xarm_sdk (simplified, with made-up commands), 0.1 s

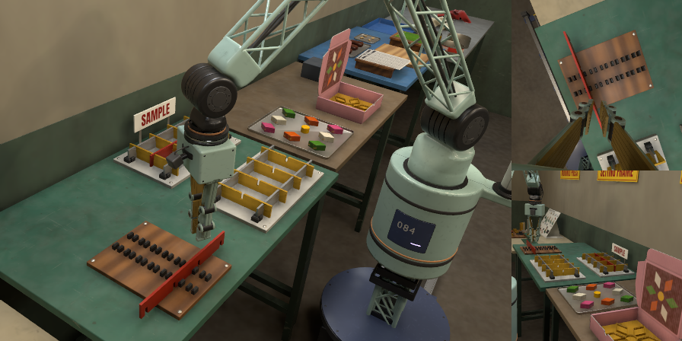R 728 -384 929, -2 0 -100, -48 -88 1, 18. Base. Camera 1462 109 1635, -76 -39 -52, -51 85 12
arm.set_servo_cartesian([728.3, -383.6, 928.8, 179.6, 0.9, -28.7])
arm.set_gripper_position(87)
base.move(0.0, 0.0, 0.0)

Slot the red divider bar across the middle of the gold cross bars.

arm.set_servo_cartesian([765.5, -377.2, 927.2, 179.7, 0.4, -19.2])
base.move(0.1, 0.0, 0.0)
